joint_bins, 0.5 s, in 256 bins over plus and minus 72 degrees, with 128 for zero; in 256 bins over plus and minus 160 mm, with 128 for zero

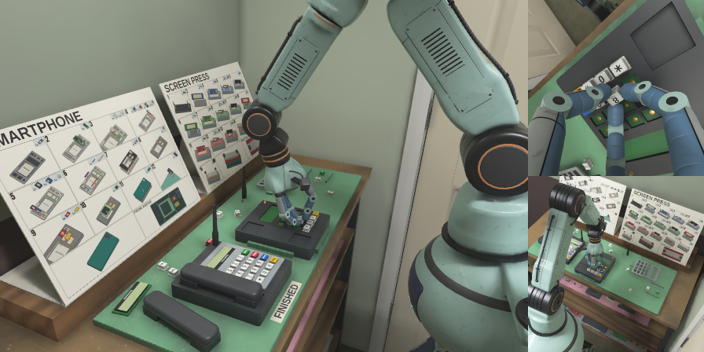R joints 1 25 117 -10 50 -11, 336 -37 58, -33 -13 -94, 89 28 -35, 13, tips 0 -14 147, 13 7 146, -13 7 146. Torso joints 282. Base. Camera 159 755 526, 29 -86 -41, -95 -32 2

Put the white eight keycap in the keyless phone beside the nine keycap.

128 128 128 128 128 128 26 128 124 129 130 129 128 125 130 129 128 128 128 128
